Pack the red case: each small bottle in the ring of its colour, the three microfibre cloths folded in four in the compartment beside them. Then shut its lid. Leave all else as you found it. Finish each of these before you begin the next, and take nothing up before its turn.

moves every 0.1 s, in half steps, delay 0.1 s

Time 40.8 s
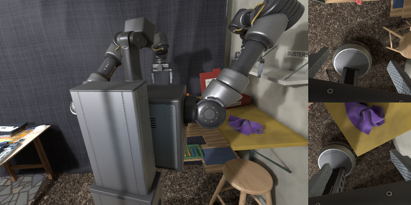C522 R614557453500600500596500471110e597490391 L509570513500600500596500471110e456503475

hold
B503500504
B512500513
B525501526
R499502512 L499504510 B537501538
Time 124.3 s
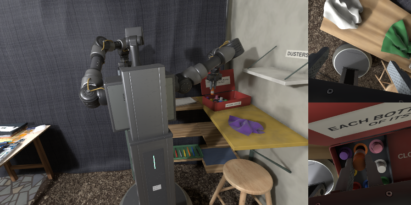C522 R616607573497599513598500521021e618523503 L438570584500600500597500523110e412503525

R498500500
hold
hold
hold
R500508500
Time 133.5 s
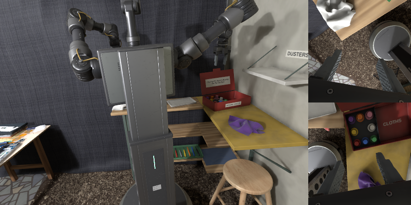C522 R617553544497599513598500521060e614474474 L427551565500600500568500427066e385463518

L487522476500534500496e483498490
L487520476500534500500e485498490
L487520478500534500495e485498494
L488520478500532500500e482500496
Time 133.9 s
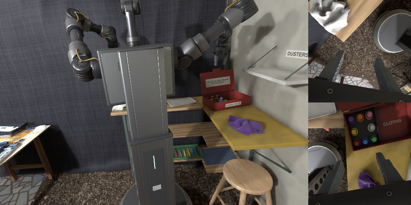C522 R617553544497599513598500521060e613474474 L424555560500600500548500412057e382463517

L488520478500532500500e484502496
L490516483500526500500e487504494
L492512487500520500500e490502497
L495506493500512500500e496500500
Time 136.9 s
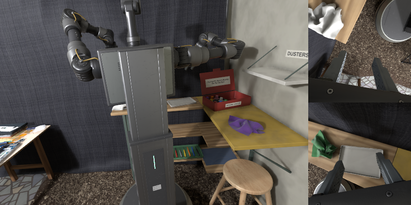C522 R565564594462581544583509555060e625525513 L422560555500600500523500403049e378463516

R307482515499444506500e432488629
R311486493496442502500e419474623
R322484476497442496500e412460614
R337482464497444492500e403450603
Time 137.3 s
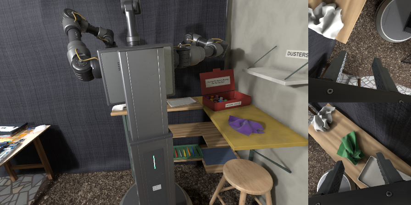C522 R527561597446581525555512582060e612523540 L422560555500600500523500403049e378463516

R354482454497446488500e397434588
R373484450500448484500e397424572
R390486446501452478500e392416560
R412490447503458476500e392416543
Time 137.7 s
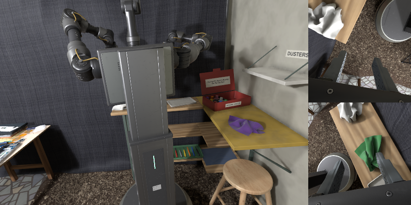C522 R498558587450586504522509597060e591510558 L422560555500600500523500403049e378463516

R428492449503462474500e394414529
R443494455503466472500e399416516
R456496460505470472500e403418504
R468496466507474473500e410422495
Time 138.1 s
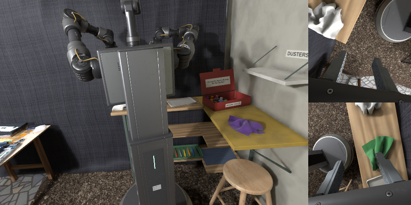C522 R484557578467594495497504600060e570493565 L422560555500600500523500403049e378463516

R479496471507478475500e419430488
R487496476505482474500e424436483
R492496483505486476500e432446480
R495496487507490479500e440454479
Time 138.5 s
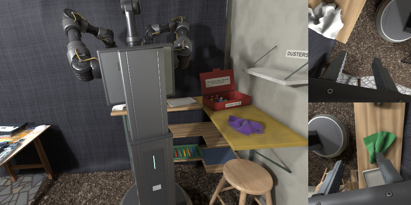C522 R480556572486599496483502599060e552479563 L422560555500600500523500403049e378463516

R499496492506492483500e452462480
R501496494506494487500e462470483
R500496496503494490500
R500500496501496492500
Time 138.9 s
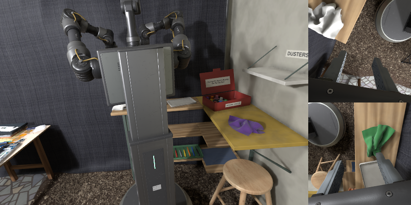C522 R480555570498600500478500597060e542470559 L421560555500600500523500403049e378463516

Re489490493
hold
hold
hold
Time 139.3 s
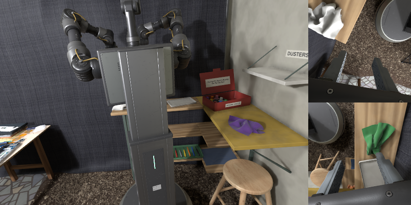C522 R480555570500600500477500597060e539468558 L422560555500600500523500403049e378463516

hold
B500500499
B500500492
B500500479
R504498500 B500500462
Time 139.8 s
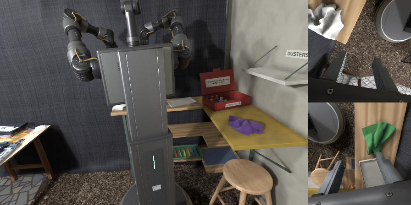C522 R481555570500600500478500598060e540468557 L423560556500600500522500402049e379463516

L506500501 B501500447
B501500437
L506500501 B500500429
R502500498 B500500428
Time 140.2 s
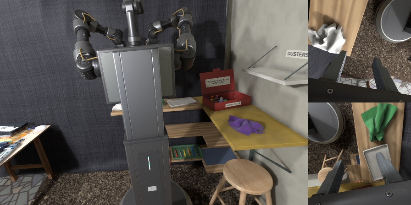C522 R501555568500600499494501600060e554468547 L441560563500600500506500400049e389463530

L500498498 B501500431
B501500437
B500500446
L498500500 B501500460
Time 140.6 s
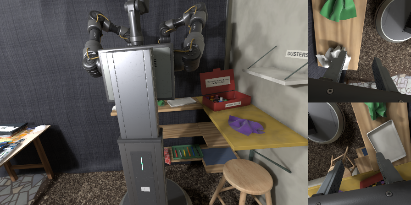C522 R523555561500600500513500599060e572468529 L463560568500600500486500401049e407463545

B501500477
R494500501 L494500499 B501500490
B501500494
B503500489
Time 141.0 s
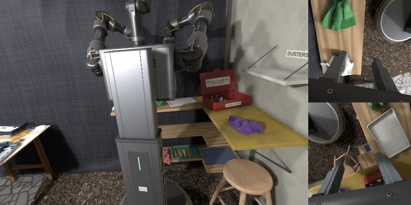C522 R530555558500600500519500598060e578468521 L470560568500600500480500402049e415463551

B505500479
B506500470
B507500462
R504500498 B509500456
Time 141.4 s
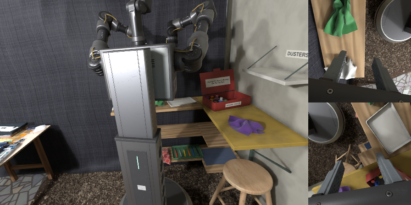C522 R536555556500600499526500597060e582468518 L478560570500600500474500403049e420463555

B510500449
L500500500 B511500443
L502500500 B513500436
B514500431
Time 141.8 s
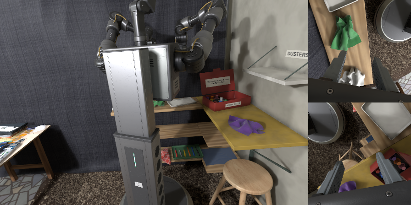C522 R552555550500600500539500592060e591468506 L496560573500600500460500408049e436463566

R504500498 B515499424
L502500498 B516499420
B517499415
L498500496500500500500 B518499412
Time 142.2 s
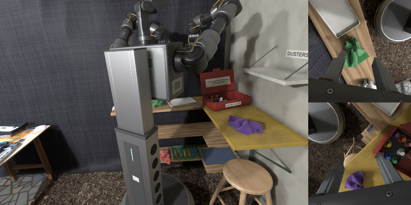C522 R573555539500600499557501582060e601468488 L523560572500600500442500418049e461463577

R490500487502500498500 B520499407
B518499406
B517498406
B517498406
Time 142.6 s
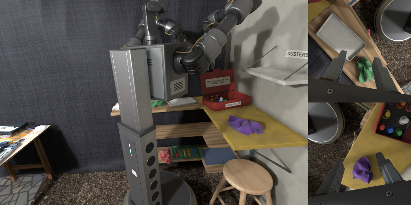C522 R593554517501600500576499565060e609467462 L553559562500600500424501435049e494462584

B516498405
B515498406
B516498410
B517498416
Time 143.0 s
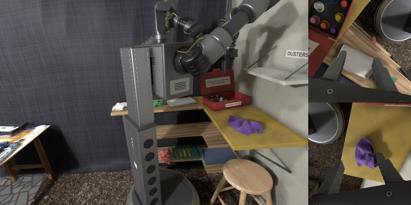C522 R612556496499600499590501543060e609468435 L585561550499600499410498457049e529463582

B516498421
B516498426
B515498431
R530516516 B515498436
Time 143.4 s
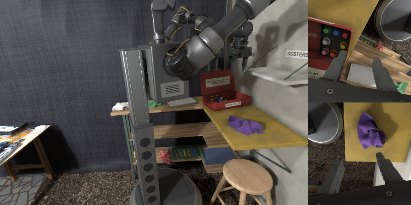C522 R613553467502600501598498522060e603468411 L599558525502600501402502479049e560462572

B514498442
L499498494 B512499449
R483490494 B509499456
B507499462
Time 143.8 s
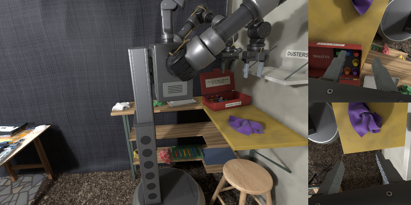C522 R621556449499600500600501506060e597468395 L616561509499600500400499495049e582463560

L495498507 B506499469
B505499477
B504499485
R500502500 L500500500 B502499492
